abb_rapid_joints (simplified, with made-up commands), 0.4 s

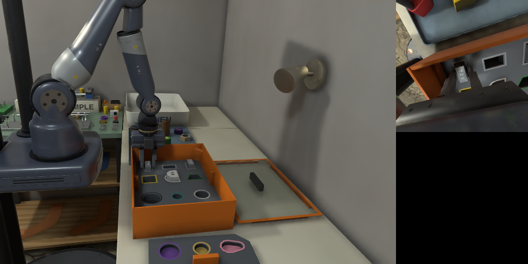R joints -12 41 123 0 16 -78, 331 60 47, 0 0 -100, 100 0 0, 30. Torso joints 503. Base. Camera 269 -869 533, 23 90 -36, 97 -22 7
MoveAbsJ [-12.3,40.9,123.5,0.2,15.8,-78.1], v10, fine, tool0;
g_MoveTo 30.0;
Set_torso [503.0];
Set_base [0.0,0.0,0.0];

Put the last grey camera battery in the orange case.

MoveAbsJ [-17.1,30.2,122.8,0.1,27.2,-72.7], v150, fine, tool0;
